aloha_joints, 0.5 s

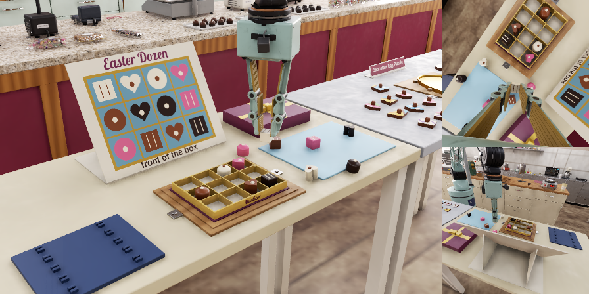R joints 33 42 85 0 54 -62, 755 -475 90, -2 0 -100, 49 -87 -1, 25. Torso joints 41. Base. Camera 1464 247 503, -56 -71 -42, -78 62 0
[0.577, 0.740, 1.484, -0.008, 0.934, -1.089, 0.14, 0.041, 0.000, 0.000, 0.000]

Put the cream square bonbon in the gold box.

[0.503, 0.877, 1.189, 0.000, 1.075, -1.655, 0.14, 0.041, 0.000, 0.000, 0.000]
